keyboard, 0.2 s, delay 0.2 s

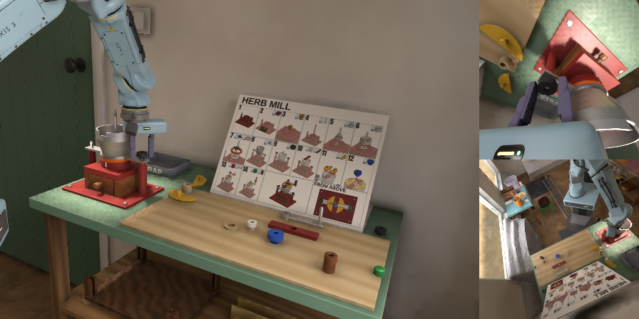R -247 306 960, 0 100 -1, -92 0 -38, 33. Base. Camera 429, 2 30 95, 100 -7 0

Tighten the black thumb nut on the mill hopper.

> d6 f1 s4 q22
